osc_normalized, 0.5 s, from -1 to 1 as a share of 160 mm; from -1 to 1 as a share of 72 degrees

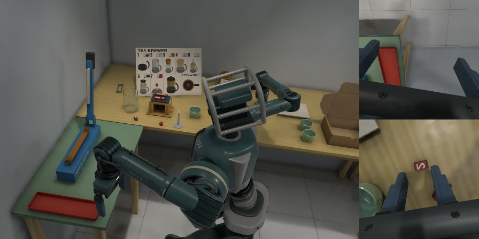R -66 -675 827, -31 0 -95, -4 100 1, 35. L 284 435 1075, 0 0 -100, 0 100 0, 110. Base. Camera -98 962 1897, 26 -75 -61, -92 -37 7

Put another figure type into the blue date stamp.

[-0.027, 0.009, -0.215, -0.002, -0.007, 0.010, 0.37, 0.000, 0.000, 0.000, 0.000, 0.000, 0.000, -1.00, 0.000, 0.000, 0.000]
